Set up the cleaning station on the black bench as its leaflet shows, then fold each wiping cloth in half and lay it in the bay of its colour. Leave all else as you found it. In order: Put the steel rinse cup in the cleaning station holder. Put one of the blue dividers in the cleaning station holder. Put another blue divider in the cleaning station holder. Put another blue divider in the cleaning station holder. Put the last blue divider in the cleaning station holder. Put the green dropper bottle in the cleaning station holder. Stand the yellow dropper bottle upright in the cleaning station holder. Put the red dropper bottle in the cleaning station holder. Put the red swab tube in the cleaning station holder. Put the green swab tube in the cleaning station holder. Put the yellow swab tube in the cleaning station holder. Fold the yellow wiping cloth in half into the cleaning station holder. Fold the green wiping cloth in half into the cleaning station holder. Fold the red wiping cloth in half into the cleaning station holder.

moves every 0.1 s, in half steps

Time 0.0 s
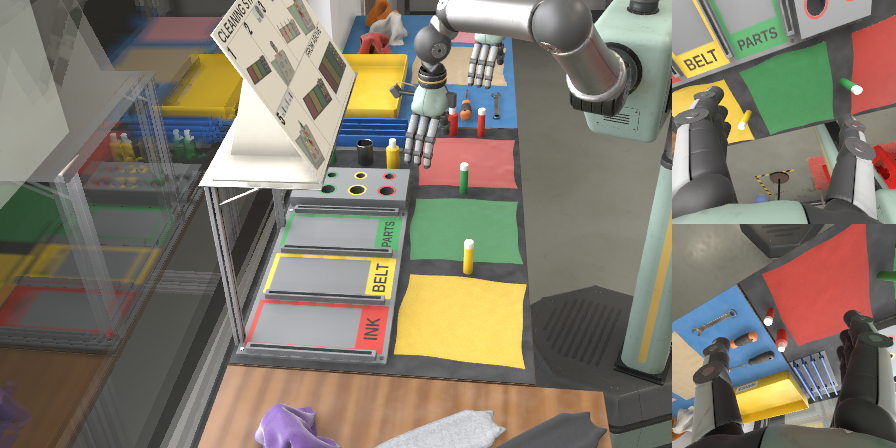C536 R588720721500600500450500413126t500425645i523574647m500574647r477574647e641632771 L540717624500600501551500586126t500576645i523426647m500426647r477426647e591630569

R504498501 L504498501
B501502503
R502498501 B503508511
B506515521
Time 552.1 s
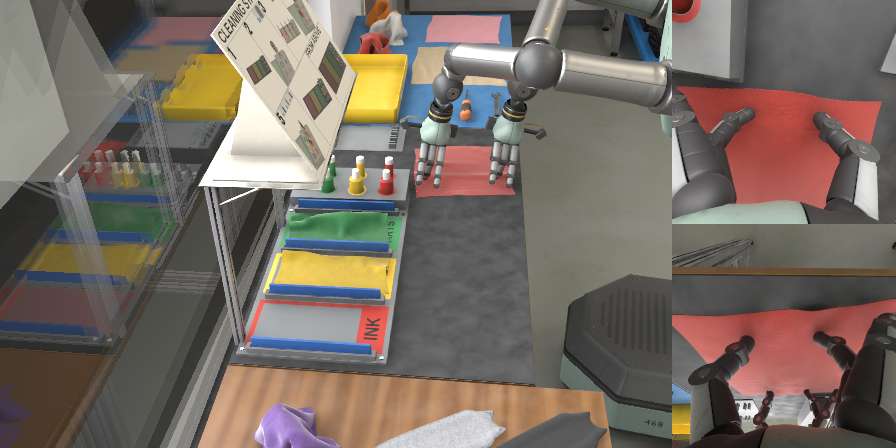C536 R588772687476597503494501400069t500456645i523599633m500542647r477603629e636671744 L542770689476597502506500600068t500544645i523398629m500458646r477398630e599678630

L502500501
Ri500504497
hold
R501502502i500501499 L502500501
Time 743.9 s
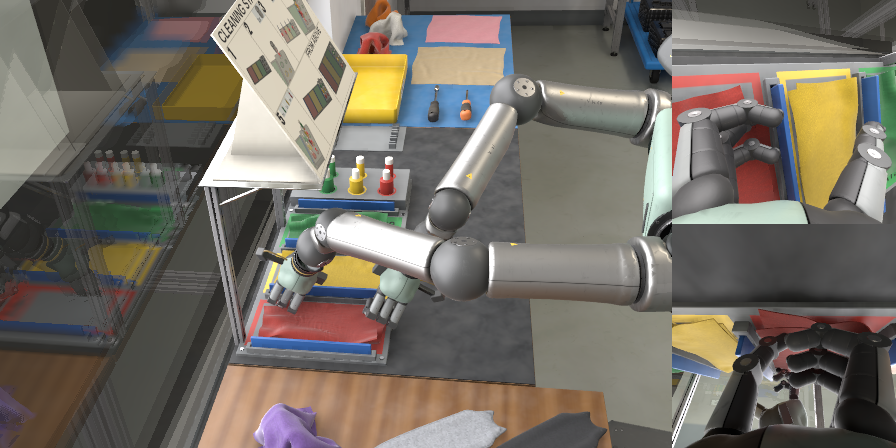C536 R503769547450585515487510401000t500500645i523511608m500511608r477511608e578675589 L457766566465581548536464586108t500598631i523489608m500473646r477489608e540693483

R502500501 L504504501
L504506501
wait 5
L501504502
hold
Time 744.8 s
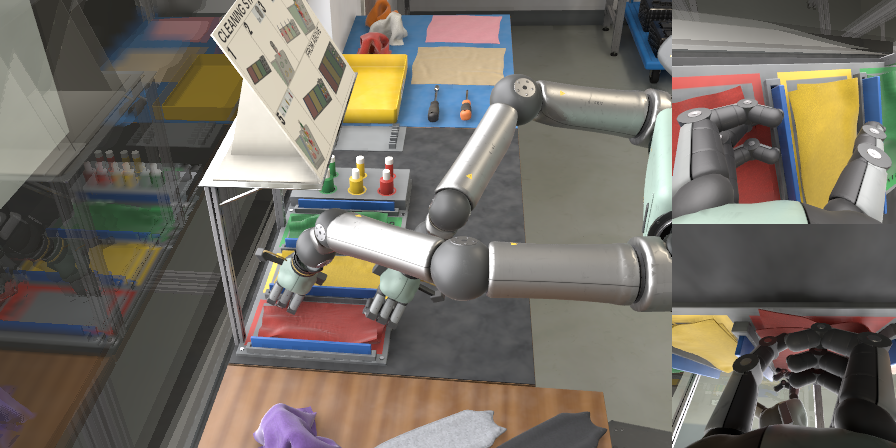C536 R503770547450585516487510401000t500500645i523511608m500511608r477511608e578675589 L457766566465581548536465586107t500598631i523489608m500474645r477489608e540693483

L499504502
L498504501
Rt500499499
L499504504
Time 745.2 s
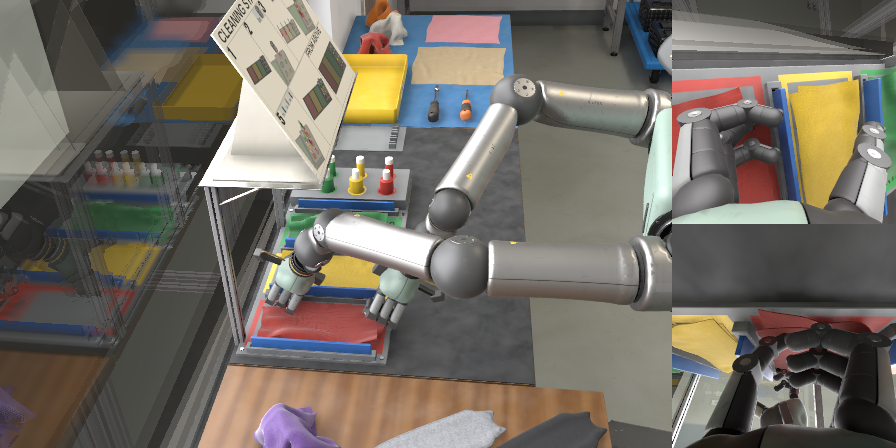C536 R503770547450585515487510401000t500500645i523511608m500511608r477511608e578675589 L456766566465581548536465586106t500598631i523489608m500475645r477489608e540693484

L499504504
L499504502
Rt500500501 L499504502
L499504504m500496501
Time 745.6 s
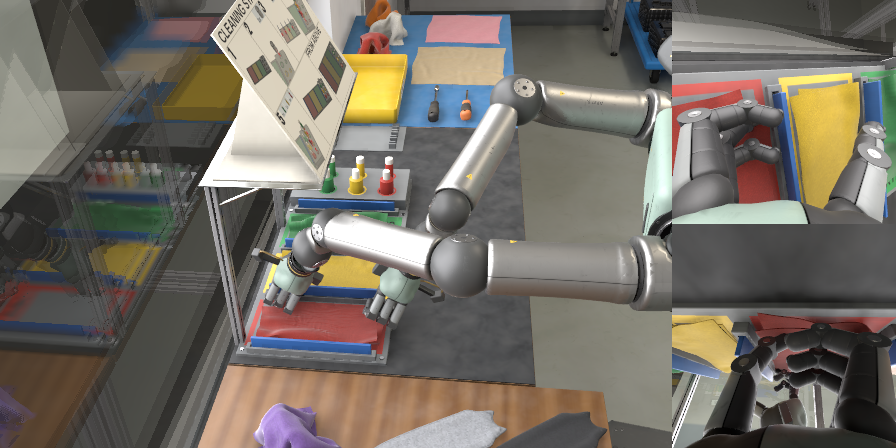C536 R503770547450585515487510401000t500500645i523511608m500511608r477511608e578676589 L455766566465581548536465586105t500598631i523489608m500475645r477489608e540693486

R501500502 L499504504
L498504501
L498504501m500497501
hold
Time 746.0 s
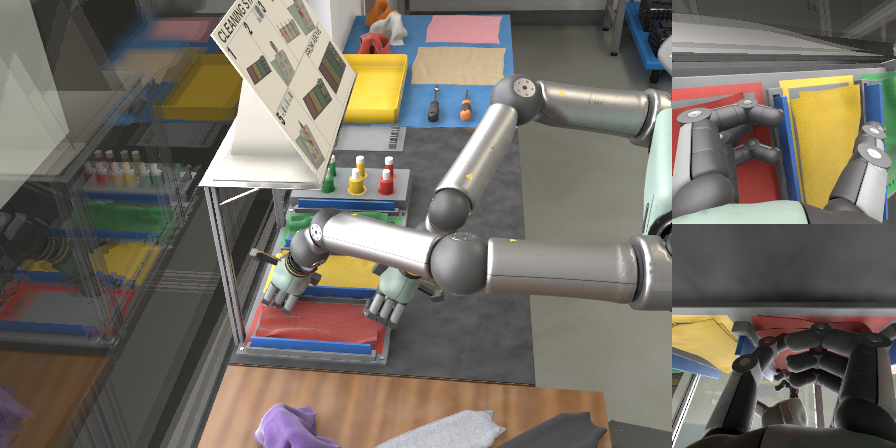C536 R503770547450585515487510401000t500500645i523511608m500511608r477511608e578676589 L454766566465581547536465587105t500598631i523489608m500476644r477489608e540694487

L501502502
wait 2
L501502502
Rt500500501 L499504504
L497504503
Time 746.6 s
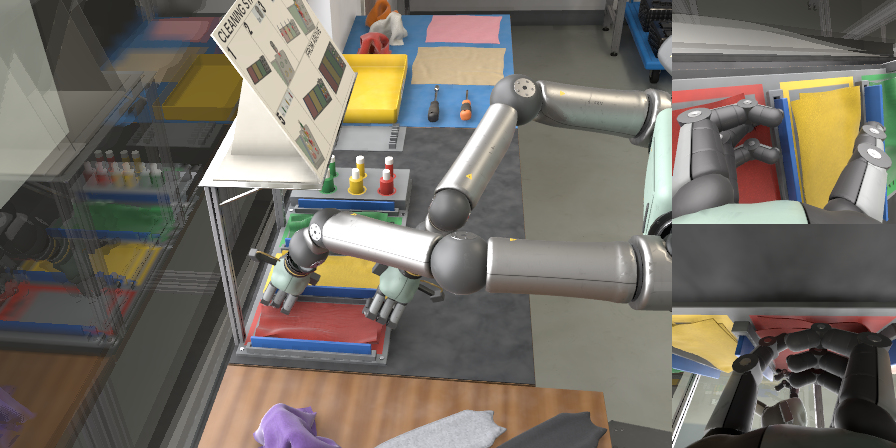C536 R503770547450585516487510401000t500500645i523511608m500511608r477511608e578676589 L454766566465581547535465587104t500598631i523489608m500476644r477489608e540694488

L497504503
L497504503
L497504503
L497502503
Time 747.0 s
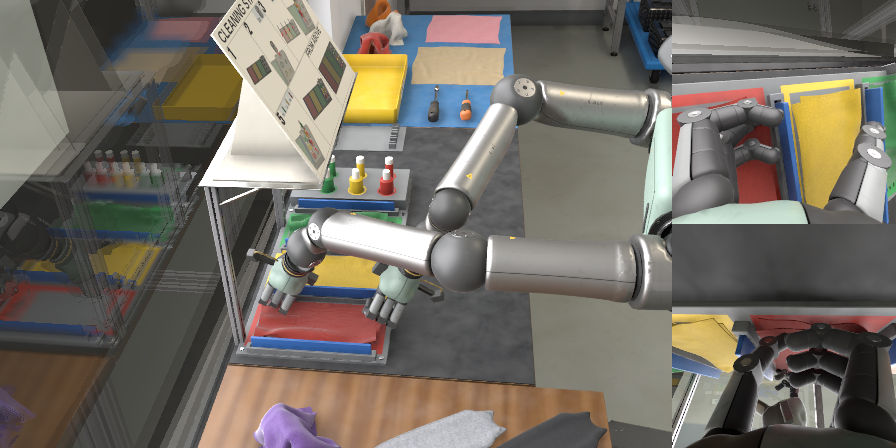C536 R503769547450585516487510401000t500500646i523511608m500511608r477511608e578676589 L453766566465581547535465587104t500598631i523489608m500476644r477489608e540694490

R504500501 L497504503m500496501
L497504503
L499502504m500496501
R502500501t500500499 L499502504m500497501
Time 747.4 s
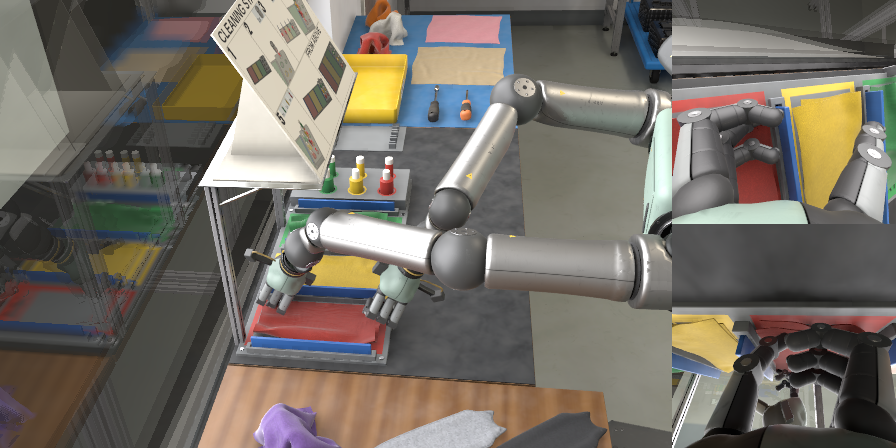C536 R503769548450585516487510401000t500500646i523511608m500511608r477511608e578675589 L451766566465581547535465587104t500598631i523489608m500476644r477489608e541695492

L497504503
hold
L499502502
Rt500499500 L499502504m500497501
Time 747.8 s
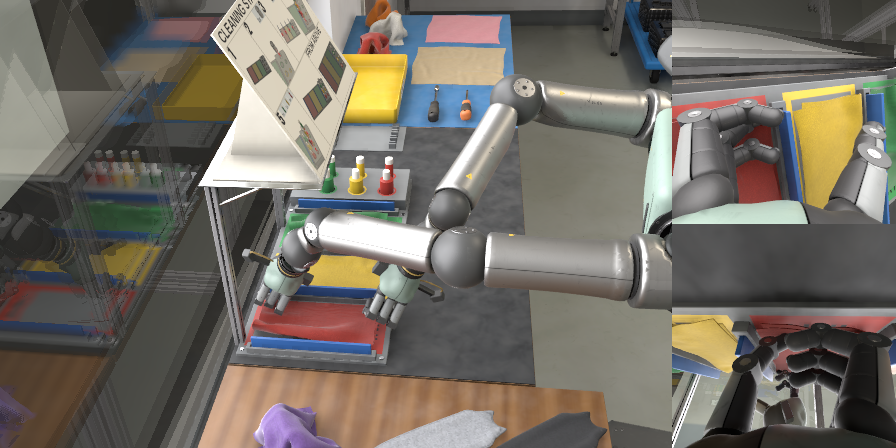C536 R503770547450585516487510401000t500500645i523511608m500511608r477511608e578676589 L450767566465581547535465586104t500598631i523489608m500477643r477489608e541695493

L499504504
Rt500499501 L499504502
R502500501 L499504502m500498501
hold
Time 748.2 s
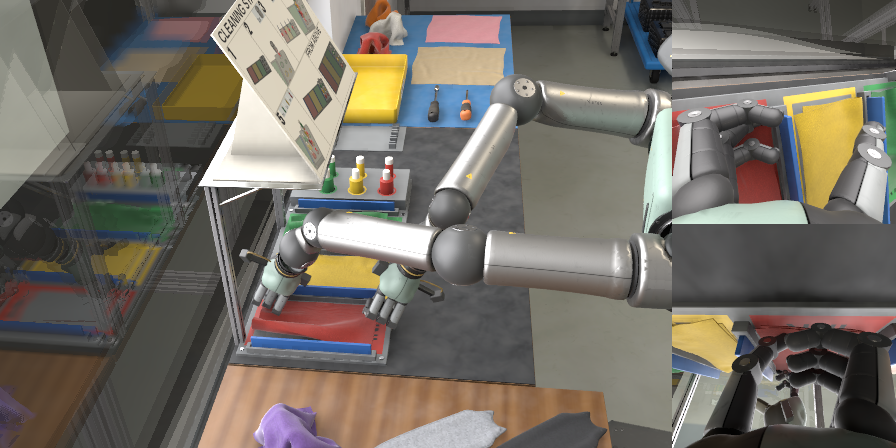C536 R503770547450585515487510401000t500500645i523511608m500511608r477511608e578676589 L449767566465581547535465587103t500598631i523489608m500477643r477489608e541696496

hold
hold
R504494501 L504496501500500500500
R506484500 L506486500
R508476500498500499500 L510480495499496502500
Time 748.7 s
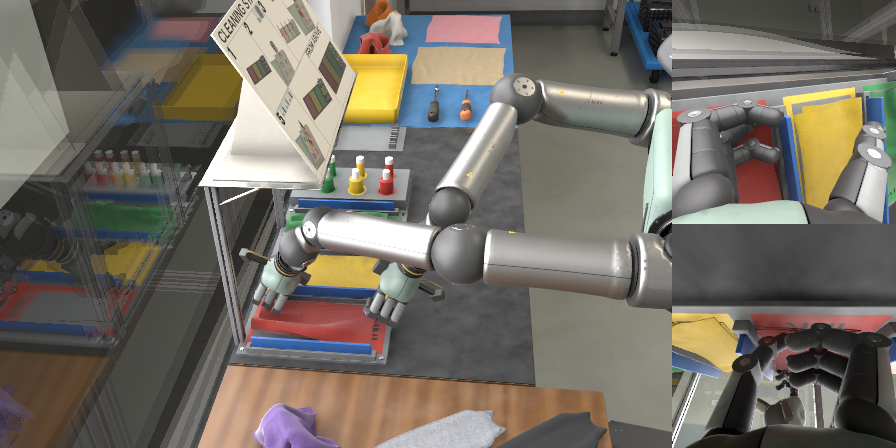C536 R503768547450585515487510401000t500499645i523511608m500511608r477511608e579675589 L449766566465581547535465587105t500598631i523489608m500476644r477489608e541695495

R513472500496500501500t500501500 L513474491498494506500m500498501
R517474499496500501500 L518476489496492507500m500498501
R519478500494500498500 L520480489496492507500m500498501
R517480499494500498500 L520484489498490508500m500498501
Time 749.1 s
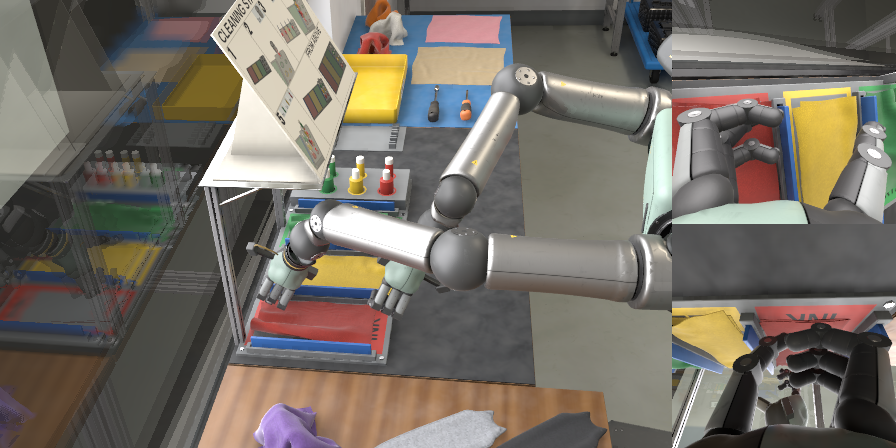C536 R506763547451586512487507401000t500500645i523511608m500511608r477511608e580671593 L452762564459580543532468589107t500598631i523489608m500474645r477489608e540691486

R519482500494500500500 L520486489497490510500m500498501
R519484500492500500500 L520486489495490509500m500498501
R521484500492500500500 L520484489495490509500m500498501
R520482502494500500500 L520484489495490509500
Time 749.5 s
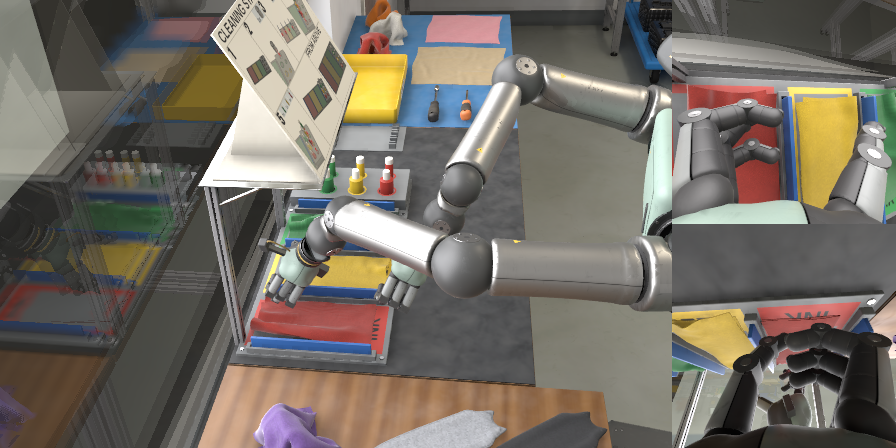C536 R510760546451587508487502401000t500500645i523511608m500511608r477511608e581669598 L455759561450578537527473592109t500598631i523489608m500471646r477489608e540688478

R520482498494500498500 L522488490495490509500
R520482498492500498500 L520486489495490509500
R521484500492500500500e507488519 L520486489495490509500
R520482502494500500500e507488519 L520486489495490509500
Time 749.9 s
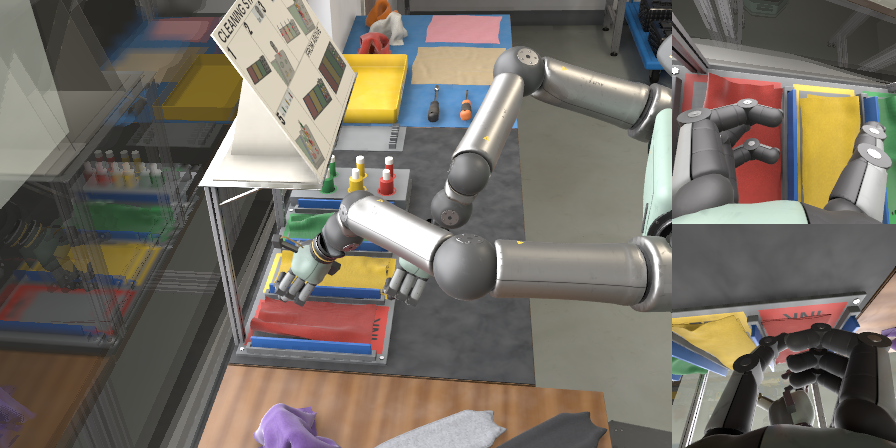C536 R514756546452587503487496401000t500500645i523511608m500511608r477511608e582666602 L459756559442575531521478595110t500598631i523489608m500471646r477489608e540685475

R521482500494500498500e505494518 L520486489498490508500
R519482500492500500500 L520486489498490508500
R519484500494500500500 L519486491495490509500
R515488500496500499500 L515488492496492507500
